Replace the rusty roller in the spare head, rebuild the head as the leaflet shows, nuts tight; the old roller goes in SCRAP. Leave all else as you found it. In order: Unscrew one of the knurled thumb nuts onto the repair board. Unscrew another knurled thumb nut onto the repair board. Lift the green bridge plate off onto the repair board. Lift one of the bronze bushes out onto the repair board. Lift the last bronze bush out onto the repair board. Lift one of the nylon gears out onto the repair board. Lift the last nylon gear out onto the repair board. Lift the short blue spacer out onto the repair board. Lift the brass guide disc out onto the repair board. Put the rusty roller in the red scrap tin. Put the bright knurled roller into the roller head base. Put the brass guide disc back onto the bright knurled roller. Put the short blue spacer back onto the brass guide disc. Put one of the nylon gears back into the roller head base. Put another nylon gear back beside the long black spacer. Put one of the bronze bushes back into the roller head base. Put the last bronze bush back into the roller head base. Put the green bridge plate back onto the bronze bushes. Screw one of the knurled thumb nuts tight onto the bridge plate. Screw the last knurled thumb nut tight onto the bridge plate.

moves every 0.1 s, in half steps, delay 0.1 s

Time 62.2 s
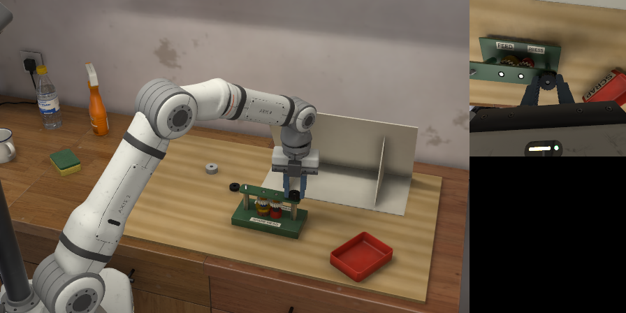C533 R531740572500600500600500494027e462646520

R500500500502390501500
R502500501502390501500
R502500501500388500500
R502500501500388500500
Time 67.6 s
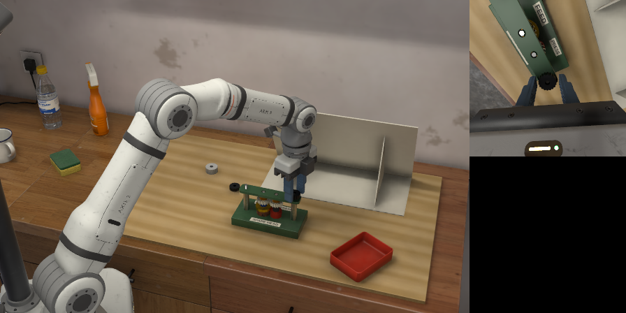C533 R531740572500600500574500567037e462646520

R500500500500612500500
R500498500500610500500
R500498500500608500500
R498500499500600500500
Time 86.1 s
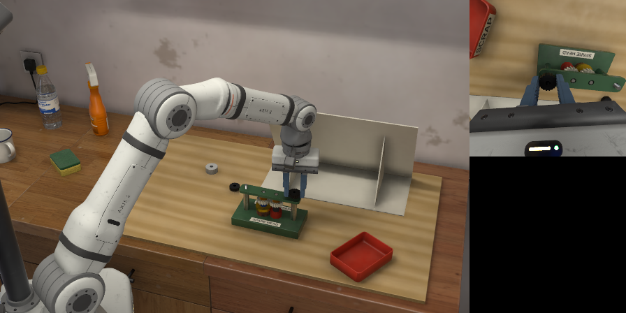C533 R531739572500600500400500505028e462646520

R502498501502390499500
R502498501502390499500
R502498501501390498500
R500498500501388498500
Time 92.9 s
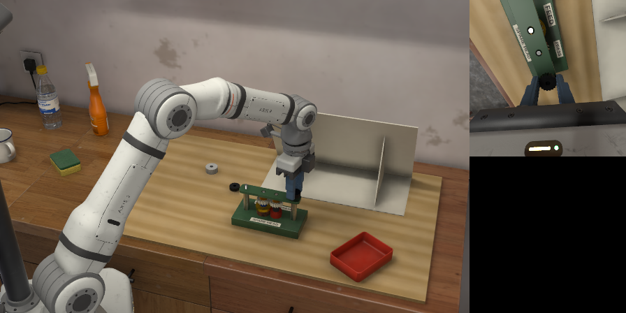C533 R531739572499600500546501589028e462646520

R502498499499390498500
R502498501501390498500
R502498501501388498500
R502498501501388498500
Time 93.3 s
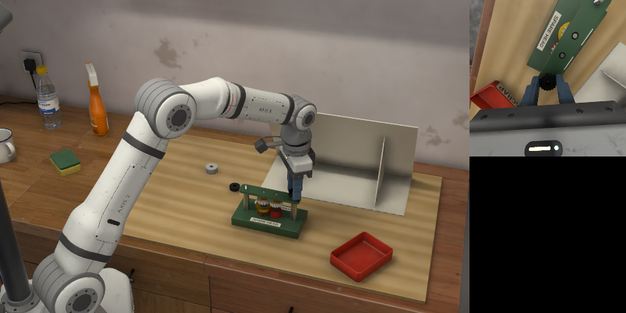C533 R531739572500600500465500594028e462646520

R502498501500388500500
R502498501500388500500
R502498501501390498500
R501498502501390498500
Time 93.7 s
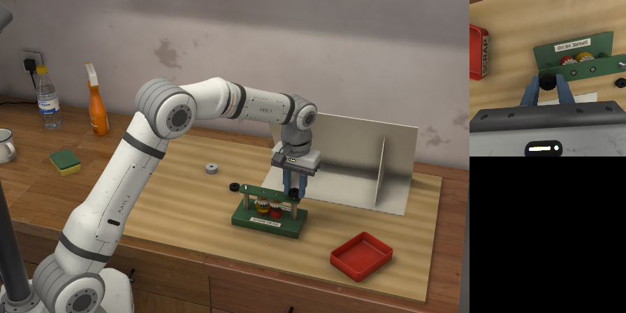C533 R531739572500600500403500526028e462646520

R501498502500390500500
R499498502502390501500
R500498500502390499500
R500498500501388498500
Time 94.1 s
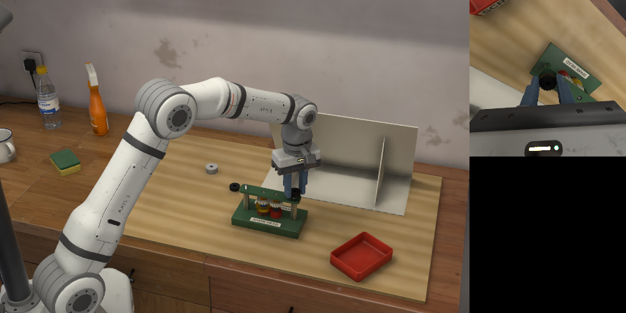C533 R531739572500600500416500446028e462646520

R500498500500388500500
R500500500500390500500
R500500500500392500500
R498498499500398500500
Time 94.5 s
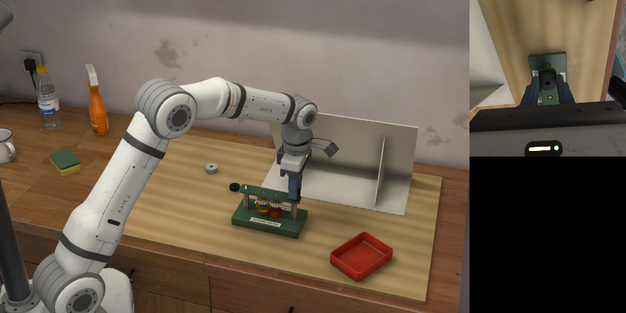C533 R531739572500600500474500403028e462646520

R500498500500414500500
R500498500502450501500
R500498500502482501500
hold
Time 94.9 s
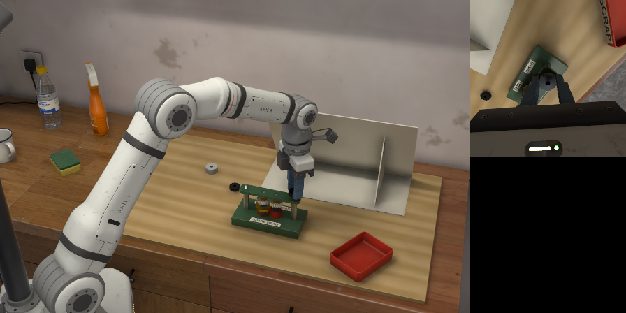C533 R531738572499600500534500406028e462646520

hold
R500486500
R499472498499502498500
R500468485499510498500
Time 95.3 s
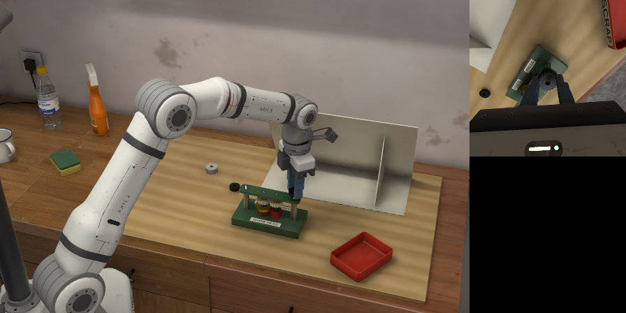C533 R531737572499600500535501406028e462645520

R505472470500522500500
R512484439499542502500
R516494411499562502500
R517510401500570500500
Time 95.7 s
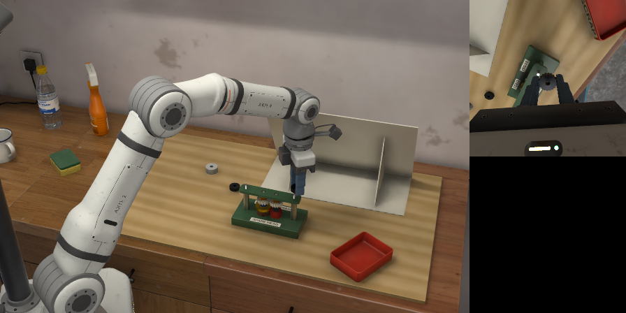C533 R532732565500600500518500402028e460642515

R516528405500566500500
R513558429498550499500
R509582455498532499500
R504596478498516499500
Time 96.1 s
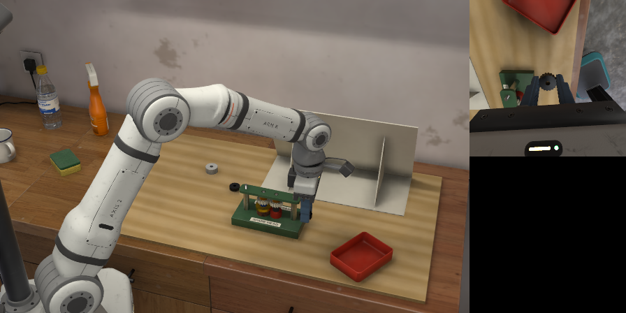C533 R536738545500600500471500404028e461640507

R500596494500504500500
R500578500
R500558500
R500536500
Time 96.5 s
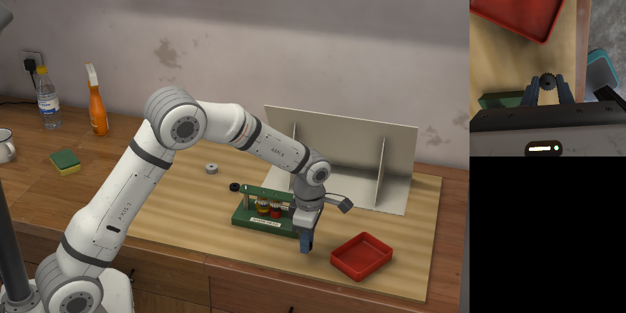C533 R536758543500600500464500407028e468645509

R498522499
hold
hold
R500500500
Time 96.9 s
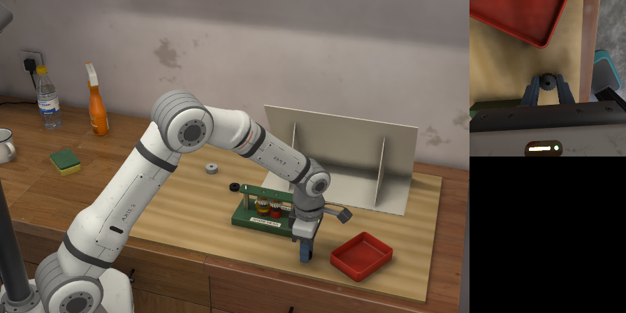C533 R536764542500600500465500406028e470648510

hold
hold
R500502500500500500510
hold
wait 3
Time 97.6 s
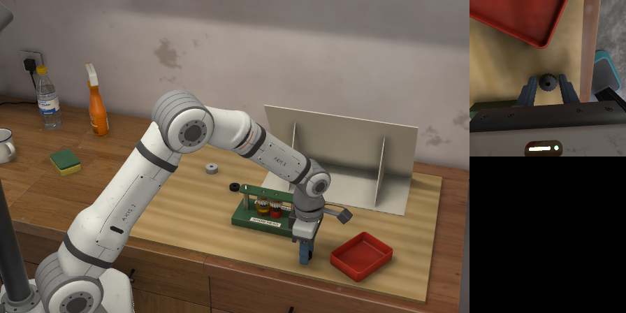C533 R536764542500600500465500406038e471648511

R500498500
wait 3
R500486500
R500470500
R498444499
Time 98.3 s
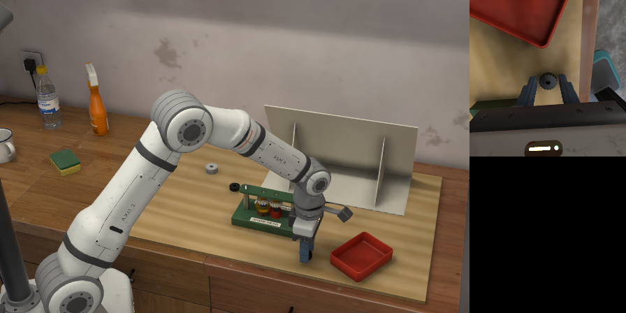C533 R536762543500600500465500406038e470647510

R497422503
R492408512
R484408524
R472424546
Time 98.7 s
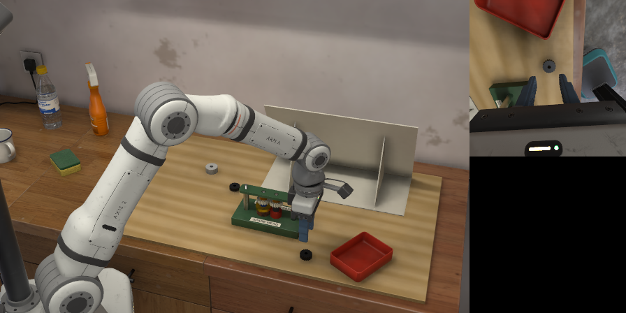C533 R535745544500600500465500406038e464642508

R461442566500500500505
R456466577
R452484582
R451496586
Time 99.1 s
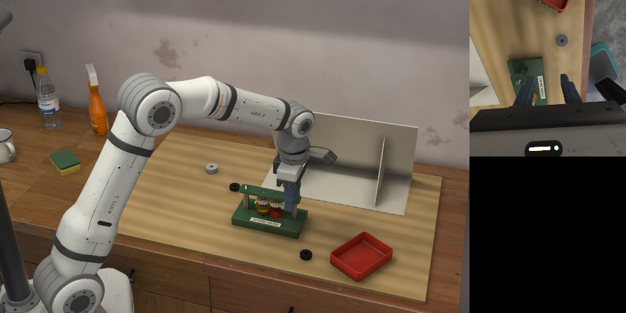C533 R525734561500600500465500406043e455638512

R452500584
R458502571
R467506553
R483510528
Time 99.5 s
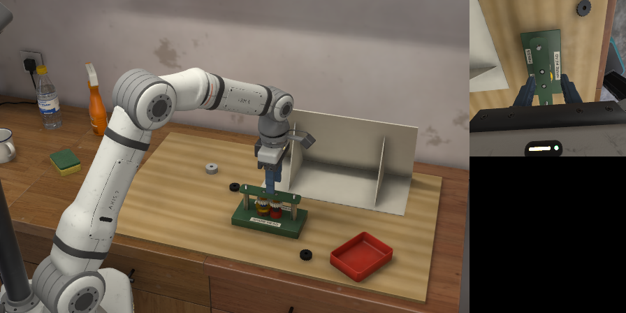C533 R517734575500600500465500406043e453640518

R497512510
hold
hold
hold
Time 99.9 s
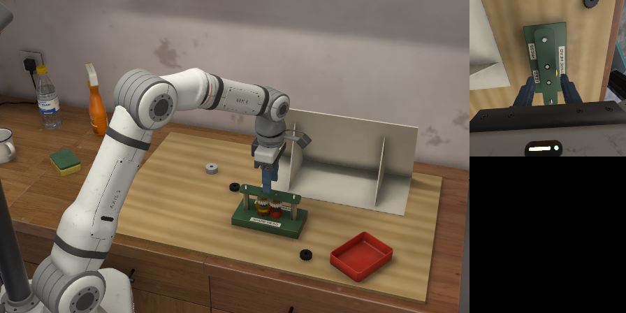C533 R516736578500600500465500406043e453641520

R498508499
R500516500
R500524500
R500528500
